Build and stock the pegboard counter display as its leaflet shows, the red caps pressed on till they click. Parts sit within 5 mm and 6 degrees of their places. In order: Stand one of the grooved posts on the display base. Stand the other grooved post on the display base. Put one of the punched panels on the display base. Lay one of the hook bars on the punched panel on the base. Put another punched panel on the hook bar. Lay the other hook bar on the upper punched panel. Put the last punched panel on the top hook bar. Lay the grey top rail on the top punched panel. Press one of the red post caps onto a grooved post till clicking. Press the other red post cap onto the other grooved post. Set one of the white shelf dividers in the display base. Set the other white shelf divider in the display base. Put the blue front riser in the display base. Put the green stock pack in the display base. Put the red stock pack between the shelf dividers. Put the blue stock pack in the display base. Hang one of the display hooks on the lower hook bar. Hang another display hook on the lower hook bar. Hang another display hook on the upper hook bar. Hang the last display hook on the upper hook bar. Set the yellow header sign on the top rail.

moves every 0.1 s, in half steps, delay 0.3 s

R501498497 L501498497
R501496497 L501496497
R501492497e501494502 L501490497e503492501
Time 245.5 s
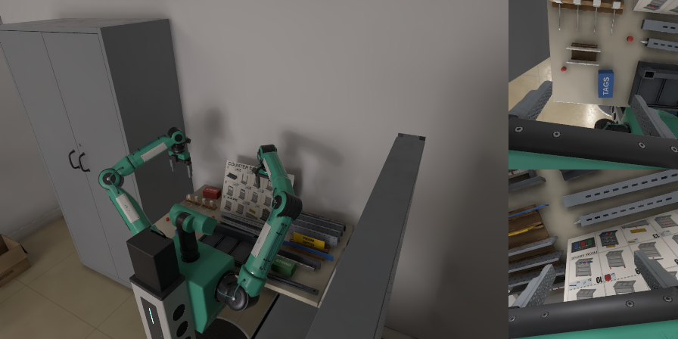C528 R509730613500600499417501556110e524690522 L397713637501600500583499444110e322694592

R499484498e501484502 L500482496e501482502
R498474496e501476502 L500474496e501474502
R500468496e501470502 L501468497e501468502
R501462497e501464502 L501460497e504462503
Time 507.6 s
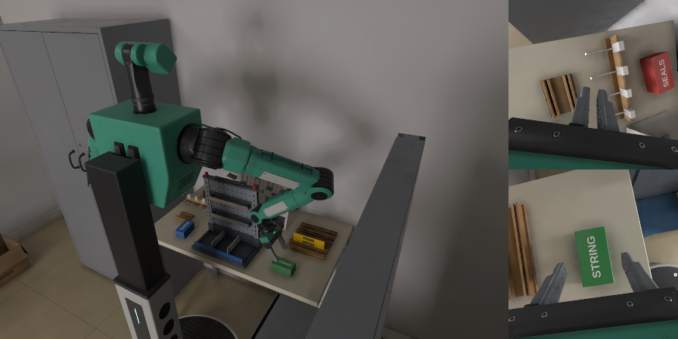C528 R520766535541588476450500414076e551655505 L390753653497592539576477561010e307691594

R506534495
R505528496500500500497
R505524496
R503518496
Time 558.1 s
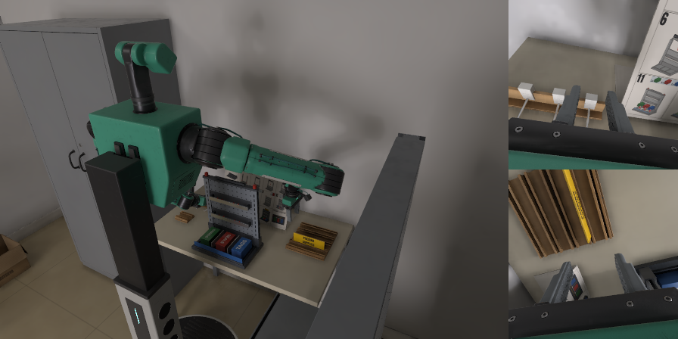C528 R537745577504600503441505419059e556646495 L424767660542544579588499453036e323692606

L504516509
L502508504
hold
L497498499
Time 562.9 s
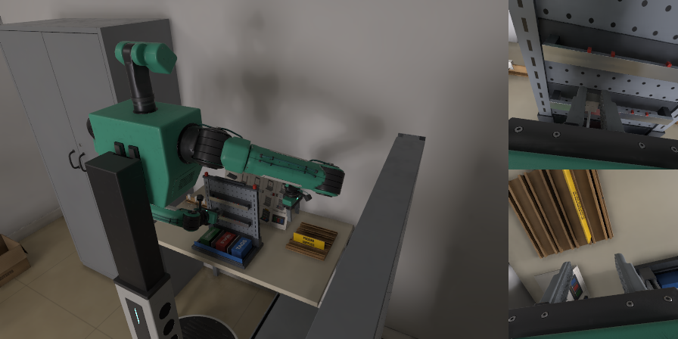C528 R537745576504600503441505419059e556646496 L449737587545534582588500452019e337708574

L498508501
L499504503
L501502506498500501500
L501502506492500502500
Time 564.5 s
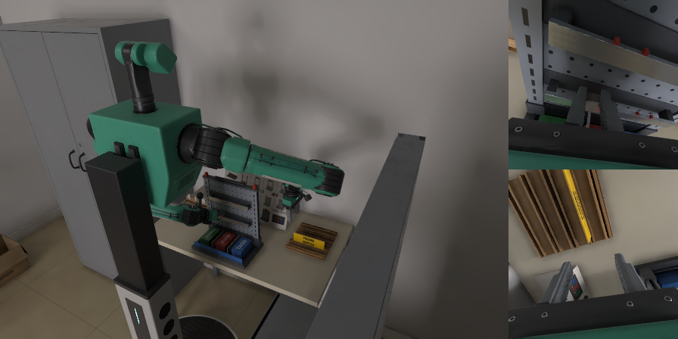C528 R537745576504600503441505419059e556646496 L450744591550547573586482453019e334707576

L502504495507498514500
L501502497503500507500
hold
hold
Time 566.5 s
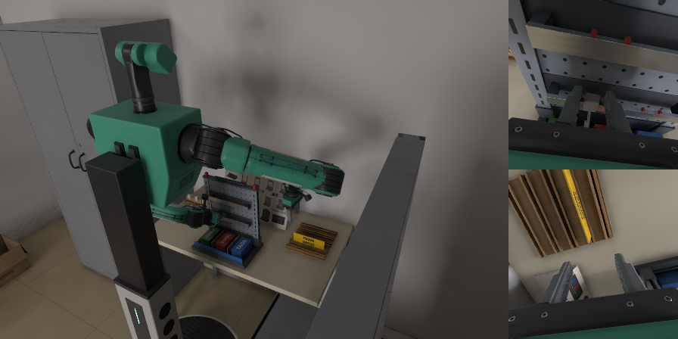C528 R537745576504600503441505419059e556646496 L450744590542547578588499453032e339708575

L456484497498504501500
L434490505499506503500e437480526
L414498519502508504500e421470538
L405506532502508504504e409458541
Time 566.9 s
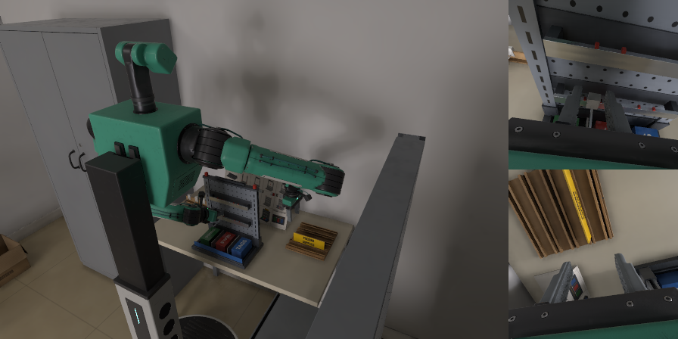C528 R537745576504600503441505419059e556646496 L447739588543547577587499452032e336708575

L408516544500508504500e413452544
L418522559500506504500e423448548
L434526574499504503500e441452548
L449530584499502503500e458456547
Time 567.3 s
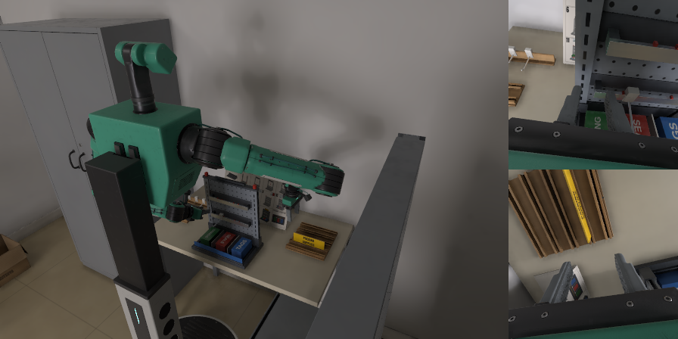C528 R537745577504600503441505419059e556646496 L428740593546549574584502446036e318702581

L460530592497498504500e472462544
L470526599496496502500e484466541
L477522600495496503500e490470540
L482514602494496501500e495472540
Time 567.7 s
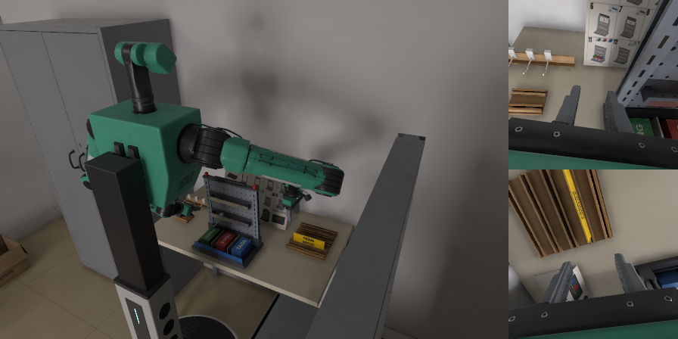C528 R537745576504600503441505419059e556646495 L416746607547550573583504444036e305691592

L485510603494494501500e501474539
L485510603494494501500e506476539
L491512602494494501500e511482537
L495518600494494501500e518488533
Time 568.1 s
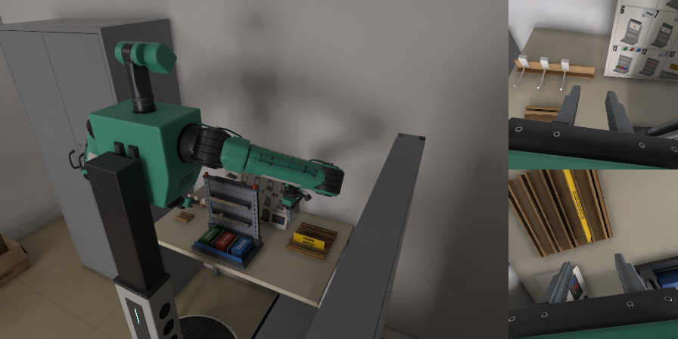C528 R537745577504600503441505419059e556646495 L411751629544553572584503446036e302684600

L499528591494494501500e528498526
L504538578496494500500e536508520
L505540553
L505532529498500501500
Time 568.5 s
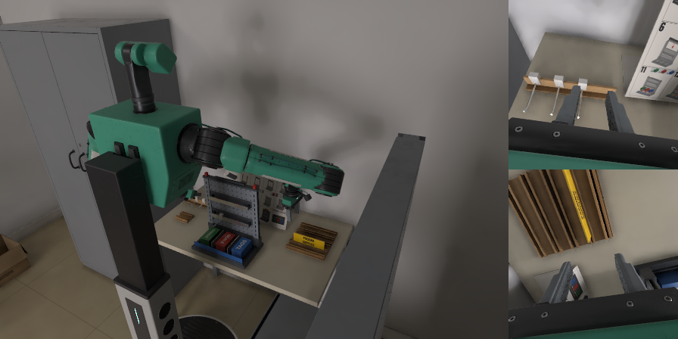C528 R537745577504600503441505419059e556646495 L409754652541557571587501450036e304680608

L503518510
L501504502
hold
hold
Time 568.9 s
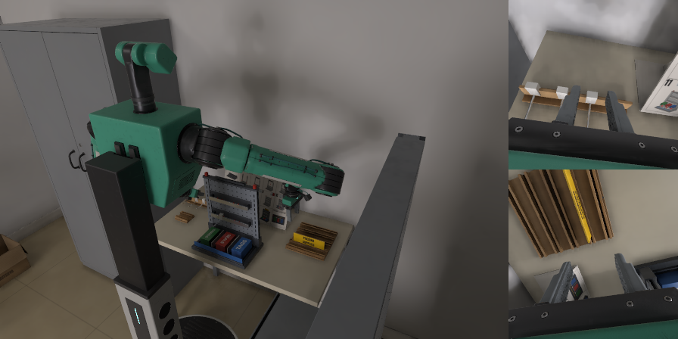C528 R537745577504600503441505419059e556646495 L411763666539559571588500452036e310682611

L504510503498498501500
L507524510
L511530514497500499500
L511532514497500499500
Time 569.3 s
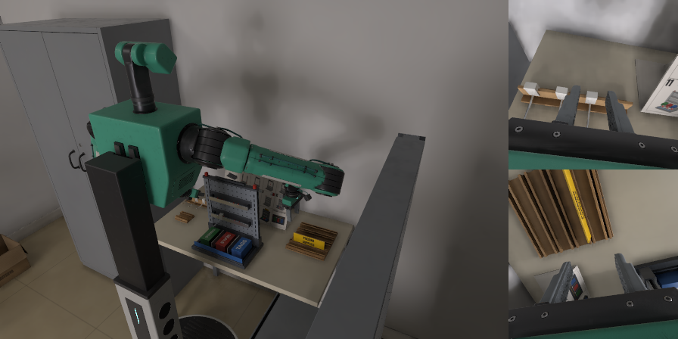C528 R537745576504600503441505419059e556646495 L411763666539559571588500452036e311682611

L508528512
L505524511498500501493
L503520510
L503516505
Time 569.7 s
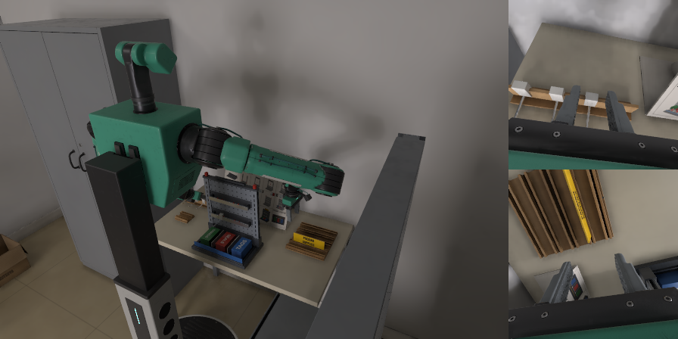C528 R537745577504600503441505419059e556646495 L414770669538560570588499453036e316685610

L501508502
hold
hold
L497498499502500499471
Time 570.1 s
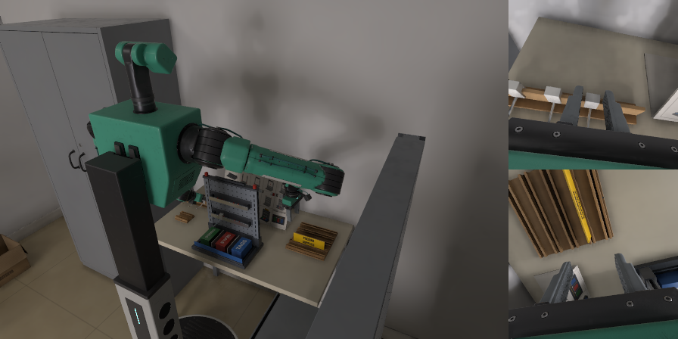C528 R537745577504600503441505419059e556646495 L414775671538561569588499453029e320688610

hold
L499498498500500500500
hold
L499496498
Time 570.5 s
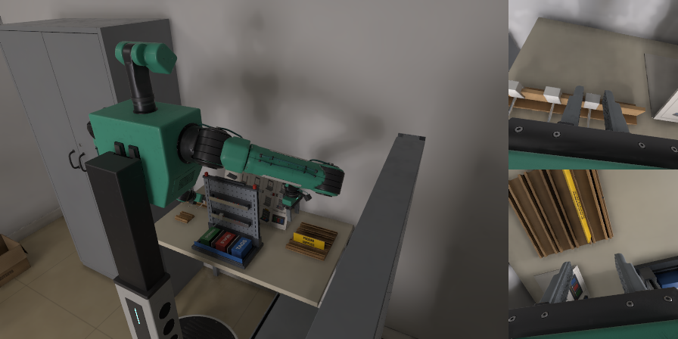C528 R537745577504600503441505419059e556646495 L414775671538561570588499453019e320688610

L497484499e497490512
L497470499
L497464499
L499468498
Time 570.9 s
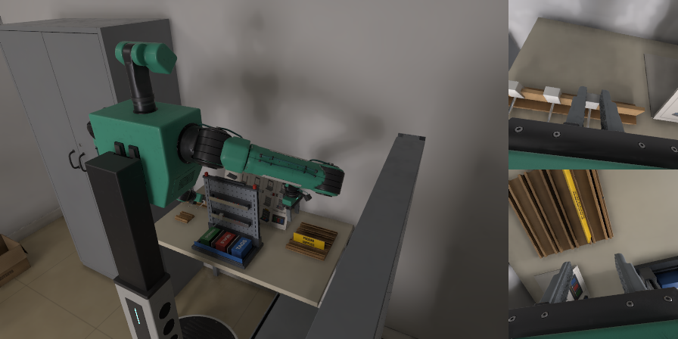C528 R537745577504600503441505419059e556646495 L415774671538561570588499453019e320688610

L499480498
hold
hold
L497488488
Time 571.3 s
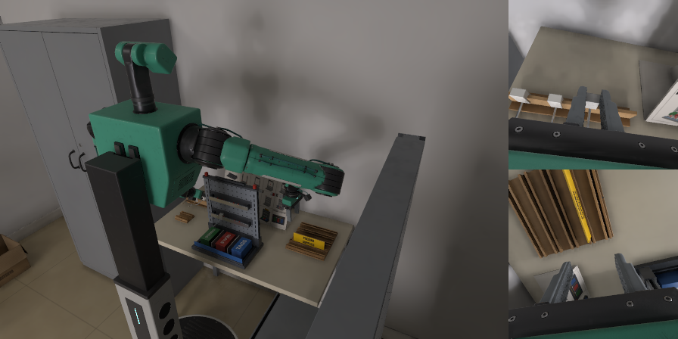C528 R537745577504600503441505419059e556646495 L415768671538561570588499453019e317685612

L493478472503500501500
L488470448504500503500
L487464426506502504500e472494487
L486460416507502505500e471494485
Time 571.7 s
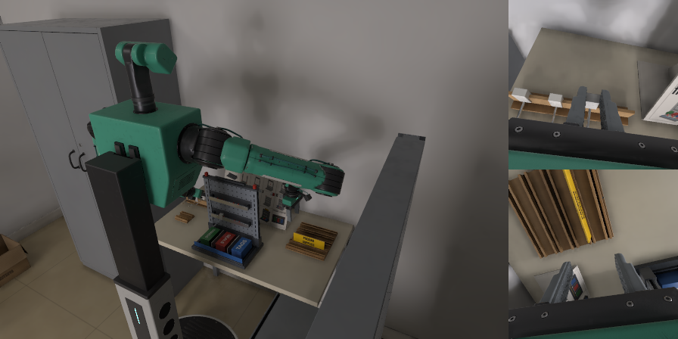C528 R537745577504600503441505419059e556646495 L414766669538561570588499453019e316684612

L489462408507502505500e474500479
L491462407506502504500e480506476
L494462405506502504500e483510475
L499462405509502505500e491514473
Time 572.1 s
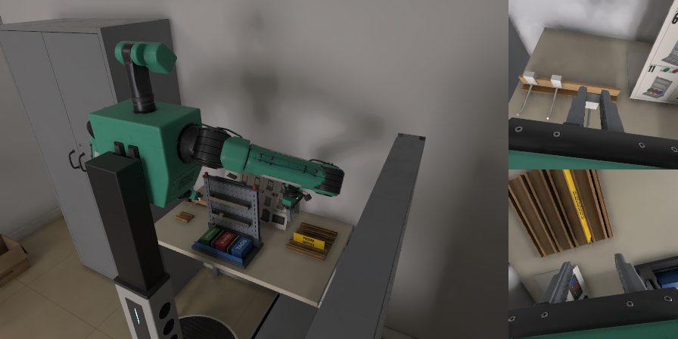C528 R537745576504600503441505419059e556646495 L412758653537559572588504452019e310683609

L503464405509502505500e500518471
L511466404506502504500e509526469
L519466405506500504500e517532465
L527468407508500503500e529536464
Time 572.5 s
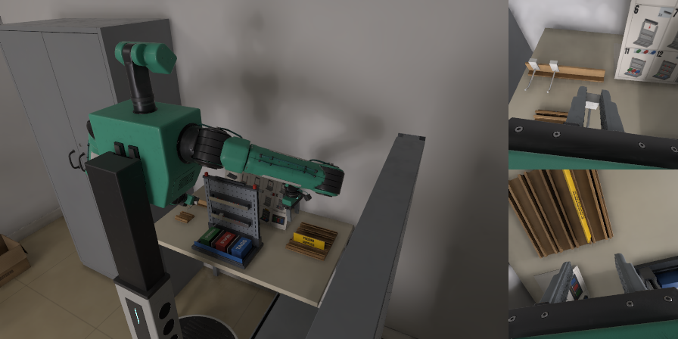C528 R537745577504600503441505419059e556646495 L411750633536556574586510451019e305684604

L536470409507502501500e539540461
L547472413507502501500e550546461
L557474420e561546460
L566478426504502498500e569544458
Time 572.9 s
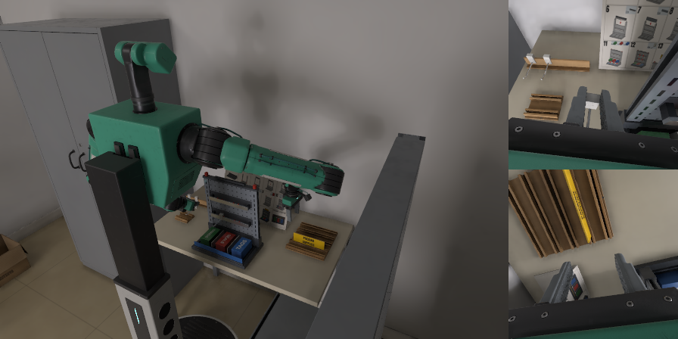C528 R537745577504600503441505419059e556646495 L416743612535554577586514451019e309691596

L573480430503502496500e575542457
L577482434502500495500e580538459
L580484440499500494500e582532458
L581484441498500492500e582526458
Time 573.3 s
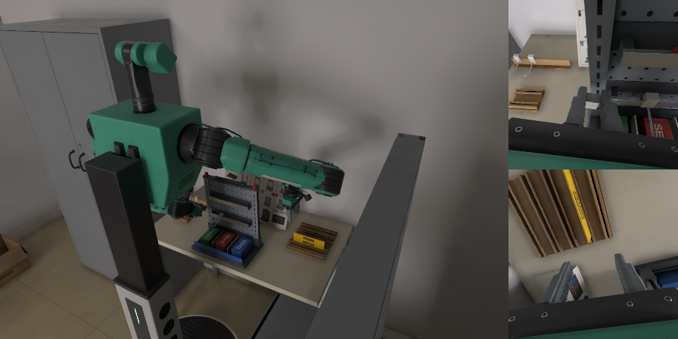C528 R537745576504600503441505419059e556646496 L429738595536551578585516450019e321700587

L581484441497500490500e583522456
L582486445495500489500e581516457
L580490450492498488500e578510460
L572500470492498488500
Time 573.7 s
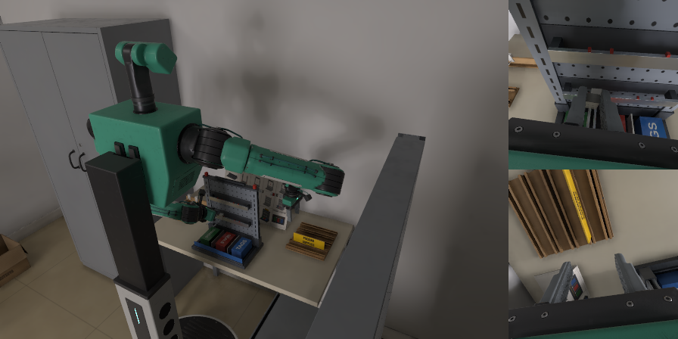C528 R537745576504600503441505419059e556646496 L447735581538549578586512451019e339708577

L560510491493500490500
L539516508
L520516515498500496500
L508508512
